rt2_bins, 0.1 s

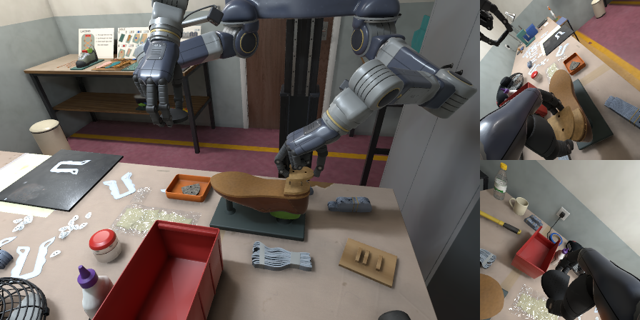R 572 -255 332, 0 -1 -100, 100 -3 0, 50, tips 15 15 124, 24 78 125, 7 81 125, -10 43 56, -22 42 51. L 534 20 182, 1 0 -100, -4 100 0, 51, tips 14 -13 125, 23 -79 125, 6 -80 125, -10 -43 56, -22 -42 51. Base. Camera 1055 6 566, -80 -20 -56, -21 98 -6

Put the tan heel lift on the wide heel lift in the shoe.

0 128 128 128 128 128 128 163 128 128 128 128 128 128 128 128 128 128 128 128 128 128 128 128 127 124 128 128 125 158 128 128 128 128 128 128 128 128 128 128 128 128 128 128 128 128 128 128
